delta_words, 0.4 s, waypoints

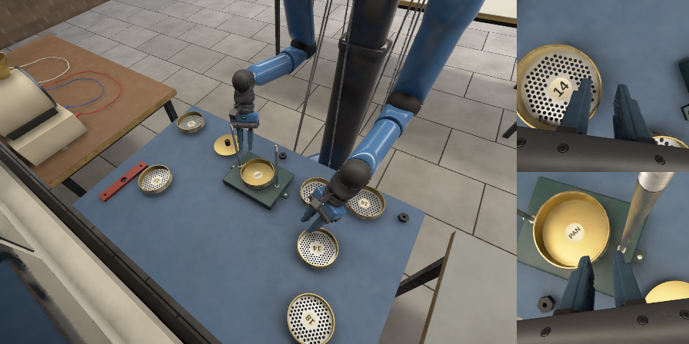R -98 675 608, -6 87 -50, -99 0 12, 24. L 101 721 319, -46 87 -20, -41 0 91, 28. Base. Camera 800, -6 81 59, 100 8 0

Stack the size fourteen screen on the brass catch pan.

R left 101 down 18 away 26 cw 18 L down 6 near 1 tipaway 0 B500500500
